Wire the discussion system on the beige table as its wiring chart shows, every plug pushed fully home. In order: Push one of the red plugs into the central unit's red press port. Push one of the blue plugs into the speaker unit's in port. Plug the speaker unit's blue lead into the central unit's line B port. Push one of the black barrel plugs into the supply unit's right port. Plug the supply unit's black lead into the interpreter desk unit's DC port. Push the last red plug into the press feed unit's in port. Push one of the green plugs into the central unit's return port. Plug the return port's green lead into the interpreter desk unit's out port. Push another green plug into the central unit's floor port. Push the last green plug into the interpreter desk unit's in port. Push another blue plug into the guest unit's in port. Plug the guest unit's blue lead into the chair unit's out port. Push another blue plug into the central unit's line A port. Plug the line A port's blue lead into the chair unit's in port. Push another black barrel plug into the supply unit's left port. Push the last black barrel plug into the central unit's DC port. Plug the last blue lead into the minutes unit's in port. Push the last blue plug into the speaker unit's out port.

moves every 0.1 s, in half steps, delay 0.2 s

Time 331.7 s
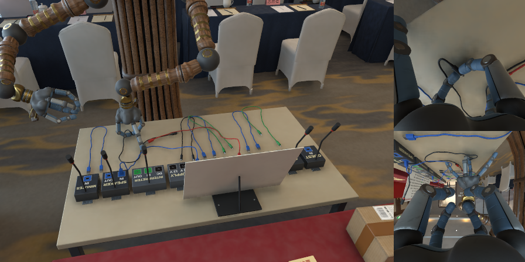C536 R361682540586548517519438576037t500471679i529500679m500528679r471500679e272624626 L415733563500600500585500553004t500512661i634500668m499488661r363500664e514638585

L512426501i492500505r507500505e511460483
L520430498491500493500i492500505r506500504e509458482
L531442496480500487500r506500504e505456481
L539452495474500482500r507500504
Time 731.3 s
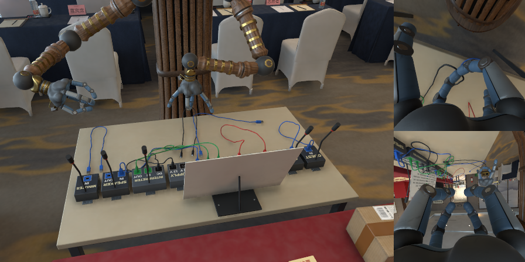C536 R379674545590542507528430566037t500472679i529500679m500529679r471500679e332638643 L490721611500600499521501598000t500506662i621500674m500492662r377500673e591669633

L510432516r503500501e515424433
L513432510502496501500r503500501e514416434
L512428507502496501500e514408434
L515428504501496498500e512402436
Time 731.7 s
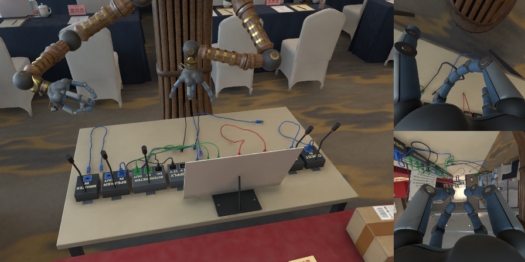C536 R379674545590542507528430566037t500472679i529500679m500529679r471500679e332638643 L493704614500600499517501598000t500506662i616500677m500492662r384500677e596649615

L515428504501496498500e509396441
L515428504502496501500e511408457
L513426503502496501500e511428470
L516426500503496500500e510418472
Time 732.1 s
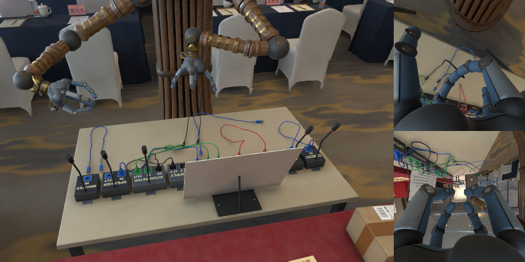C536 R379674545590542507528430566037t500472679i529500679m500529679r471500679e332638643 L496689615500600499514501599000t500506662i616500677m500492662r385500677e599628603

L512428497503496500500e507422475
L511430493500496500500e507444485
L509430489500496500500e503458490
L507428488e503438487
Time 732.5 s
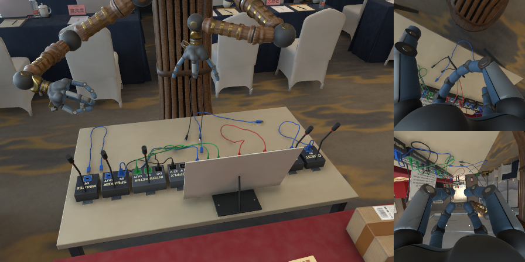C536 R379674545590542507528430566037t500472679i529500679m500529679r471500679e332638643 L498673614500600499511501599000t500506662i616500677m500492662r385500677e601612598

L507430485501496498500e505414484
L507430485501494498500e504418488
L507430485
L507428485502496501500
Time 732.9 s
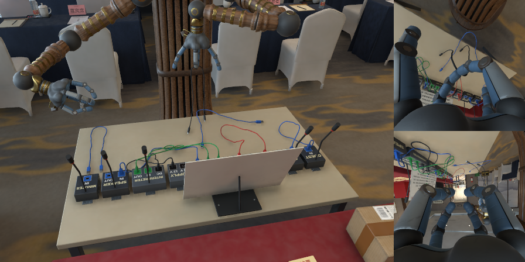C536 R379674545590542507528430566037t500472679i529500679m500529679r471500679e332638643 L499659611500600499508501600000t500506662i616500677m500492662r385500677e602600596

R503496502 L507430485
L506446489500496500500
L504476495
hold
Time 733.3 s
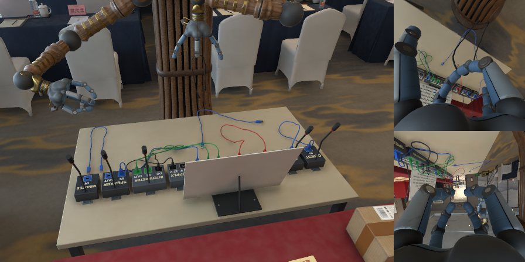C536 R379674545590542507528430566037t500472679i529500679m500529679r471500679e332638643 L501642607500600500505500600000t500506662i616500677m500492662r385500677e603588596

L502500501
hold
hold
hold
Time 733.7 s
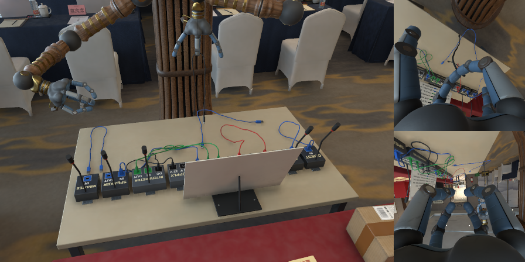C536 R379674545590542507528430566037t500472679i529500679m500529679r471500679e332638643 L501642606500600500505500600000t500506662i616500677m500492662r385500677e603588596

hold
hold
hold
hold
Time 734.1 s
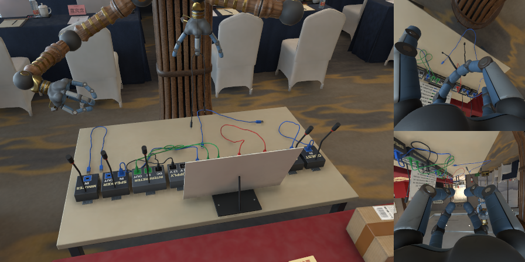C536 R379674545590542507528430566037t500472679i529500679m500529679r471500679e332638643 L501642607500600500505500600000t500506662i616500677m500492662r385500677e603588596

hold
hold
hold
hold
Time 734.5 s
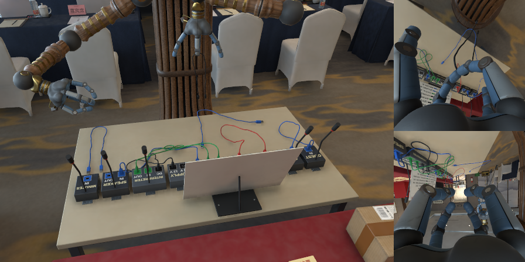C536 R379674545590542507528430566037t500472679i529500679m500529679r471500679e332638643 L501642607500600500505500600000t500506662i616500677m500492662r385500677e603588596

hold
hold
hold
hold
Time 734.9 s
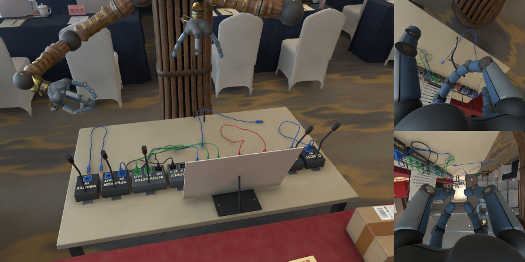C536 R379674545590542507528430566037t500472679i529500679m500529679r471500679e332638643 L501642606500600500505500600000t500506662i616500677m500492662r385500677e603588596

hold
hold
hold
hold
